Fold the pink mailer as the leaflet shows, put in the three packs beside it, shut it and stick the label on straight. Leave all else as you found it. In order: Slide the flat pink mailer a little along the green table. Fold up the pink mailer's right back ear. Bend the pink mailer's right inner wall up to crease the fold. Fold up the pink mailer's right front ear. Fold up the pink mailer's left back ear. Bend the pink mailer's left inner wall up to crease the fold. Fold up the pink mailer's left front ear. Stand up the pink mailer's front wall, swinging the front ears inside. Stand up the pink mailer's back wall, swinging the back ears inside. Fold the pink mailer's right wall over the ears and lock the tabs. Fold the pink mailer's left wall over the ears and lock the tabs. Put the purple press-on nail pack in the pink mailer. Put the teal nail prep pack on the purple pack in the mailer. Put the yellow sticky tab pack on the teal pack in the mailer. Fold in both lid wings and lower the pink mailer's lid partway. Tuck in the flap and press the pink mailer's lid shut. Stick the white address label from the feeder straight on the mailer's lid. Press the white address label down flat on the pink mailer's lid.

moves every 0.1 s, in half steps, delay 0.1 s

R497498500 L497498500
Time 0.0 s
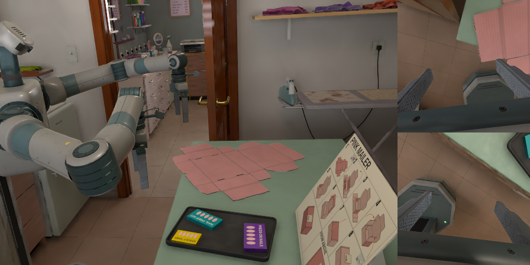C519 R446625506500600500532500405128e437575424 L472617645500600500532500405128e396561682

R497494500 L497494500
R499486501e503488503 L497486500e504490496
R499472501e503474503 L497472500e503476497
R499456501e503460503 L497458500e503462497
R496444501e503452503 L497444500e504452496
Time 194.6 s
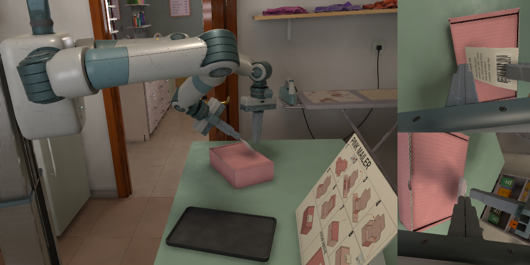C519 R531611555571564528560424523000e509523469 L548619562494600497407493463000e476530596

R477536492 L484514493
R477536492e500532508 L482518493
R480534495e502528510 L482520493
R483532494e499526510 L482520496
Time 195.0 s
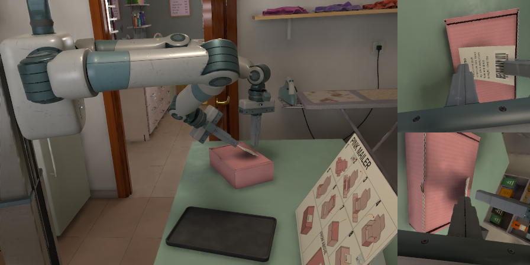C519 R528618553571564528560424523000e509529470 L546622560494600498407493463000e475531598

R487532496 L484518496
R490530496 L489514497
R491528497 L489510497
R496518499
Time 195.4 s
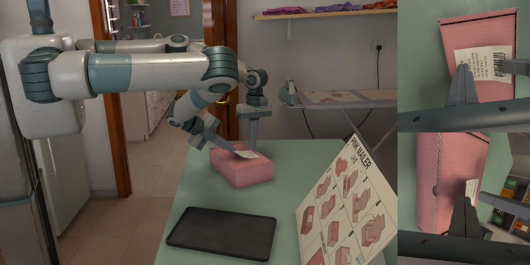C519 R525624553571565528560424523000e509533471 L543626559494600497407493463000e475532599

L494500500
hold
R497498500
hold
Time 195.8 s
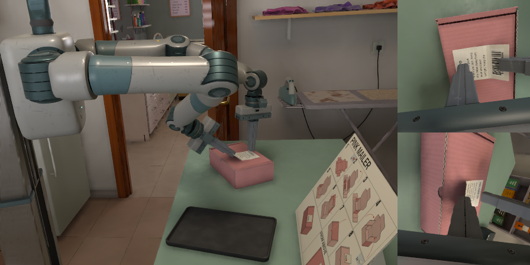C519 R525627553571564528560424523000e509536471 L543627560494600498407493463000e475532600

L497500500
L496510499
L494520500
L493528499
R497498500500500500514 L494528500
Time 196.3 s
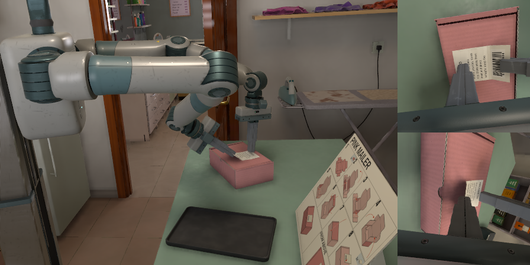C519 R525627553571564528560424523000e509536471 L543628559493600497407493463000e475534599

L496520499
hold
hold
hold
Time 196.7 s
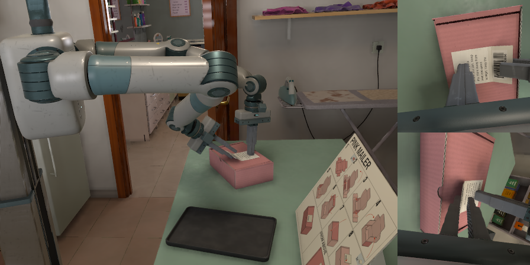C519 R525627553571564528560423523014e509536471 L542631559494600497407493463000e475536599

hold
R497496500 L499508501
R487488496 L499500501
R474476489 L494492500
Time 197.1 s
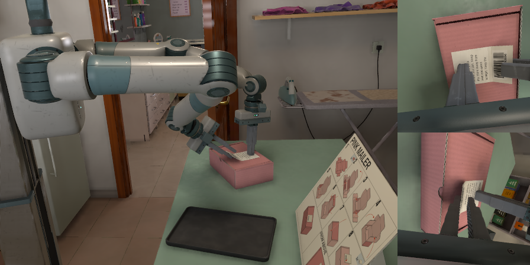C519 R525626553571564528560424523014e509536471 L542631559494600498407493463000e475536599

R470468479 L480484495e500480508
R471464469499500501500 L463482486
R487468453497500506500 L450488482
R504474439496500510515e501456436 L449500481
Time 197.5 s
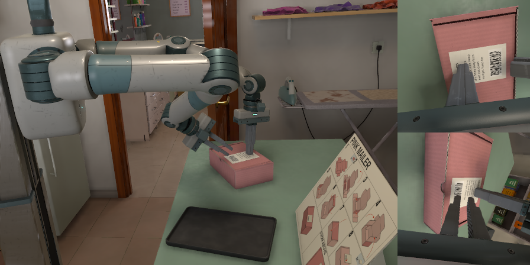C519 R521622549571565528560424524014e509533469 L540629558494600498407493463000e475532601

R522480421494500514500e498454405 L465514488
R532480405494500517520e490466373 L482522493
R536480395493500518500e483468357 L493520499
R536478395493500518516
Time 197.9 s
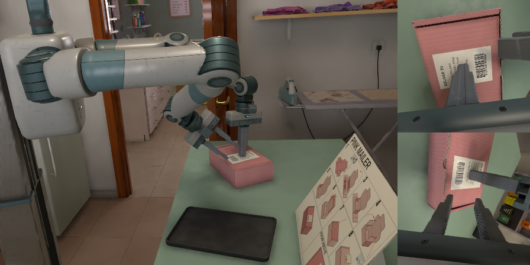C519 R523618537566571526566429526046e508526454 L534631556494600498407493463000e474531604

R530480412493500516500
R522486435494500511508e478478420 L497508500
R514492463e487492451 L497500500
Re494500477 L493490499
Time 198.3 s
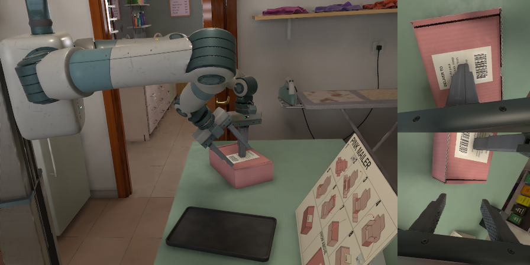C519 R529615520558578523572437528070e504520433 L534631556494600498407494463000e474531604

R500496497 L479484493
L463482486
R496494501500500500500 L452488483
R496496501 L449500483
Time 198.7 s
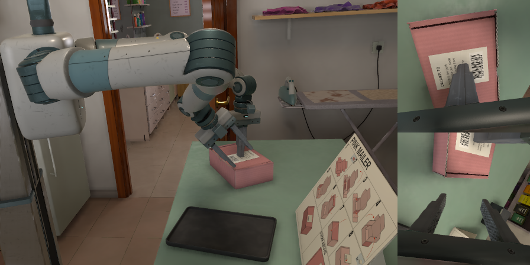C519 R530615518558579523573438529070e503520430 L531630555494600498407493463000e474529606

L465516488
L482524493e501516496
L493520499e503516491
Le503508491
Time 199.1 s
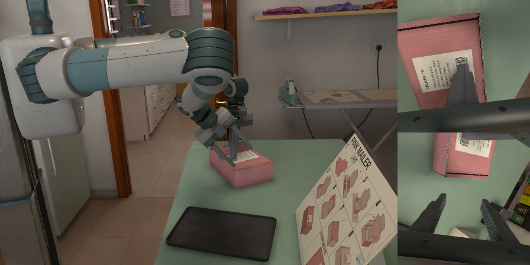C519 R530614518557579523573438529070e503519430 L525631552494600498407493463000e473528608

hold
L496504501
L496476501
L496444504
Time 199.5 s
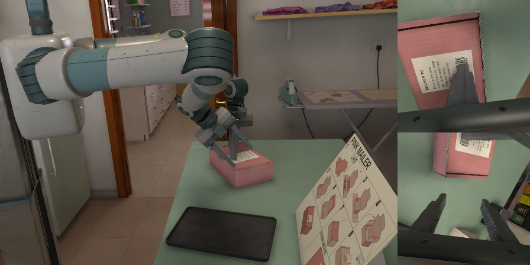C519 R530614518557579523573438529070e503519430 L525631552494600498407494463000e473527607

L492412520
L485400541500500497540e481434543
L475408565501500496540e468432564
L470422585503500494540e460436575
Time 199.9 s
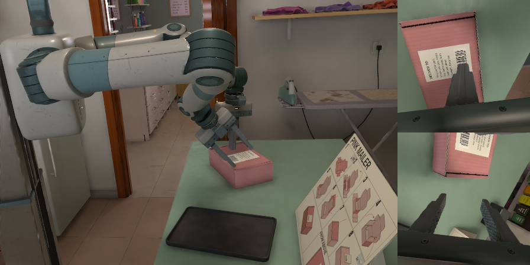C519 R530614518557579523573438529070e503519430 L524620555494600498407494463010e471520612

L465436595503500494531e454448581
L468442595503500494500e451454578
L472450579e457466564
L478460562501500496500
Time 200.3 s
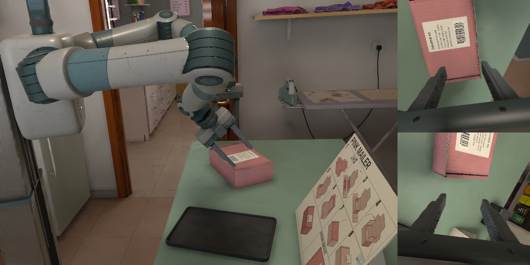C519 R530614518557579523573438529070e503519430 L519607570498600499407498463071e463508627

L485476535
hold
L496496504
hold
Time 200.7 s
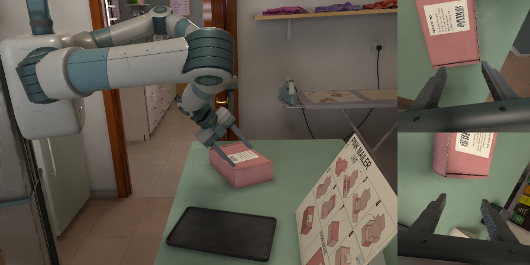C519 R530614518557579523573438529070e503519430 L516602579501600499407500463071e458504634

L497498500
hold
hold
hold
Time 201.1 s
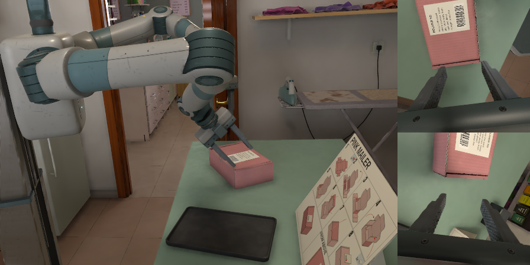C519 R530614518557579523573438529070e503519430 L516602579500600500407500463071e458504634

hold
hold
hold
hold
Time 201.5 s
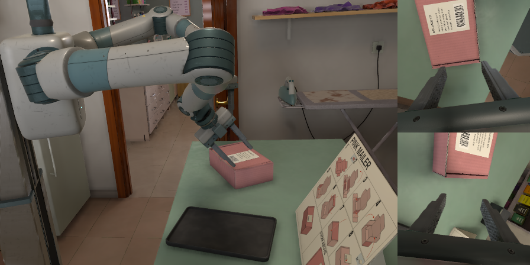C519 R530614518557579523573438529070e503519430 L516602579500600500407500463071e458504634

hold
hold
hold
hold
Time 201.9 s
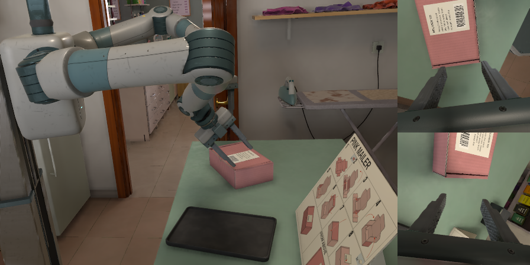C519 R530614518557579523573438529070e503519430 L516602579500600500407500463071e458504634

done
